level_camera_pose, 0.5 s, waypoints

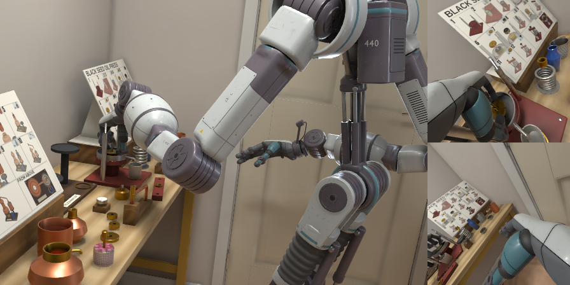R 192 566 1893, -81 42 -41, -38 16 91, 119, tips 21 -14 152, 30 130 154, 6 130 154. L -287 549 1761, 0 100 1, 77 0 -64, 24, tips 25 -27 134, 25 -88 136, 9 -56 79. Base. Camera 634, 3 26 96, 99 -11 0
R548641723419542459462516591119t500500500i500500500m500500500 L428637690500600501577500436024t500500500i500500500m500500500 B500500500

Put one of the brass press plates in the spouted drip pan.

L428637690500600501577501436028t500504500i499497500m500501500
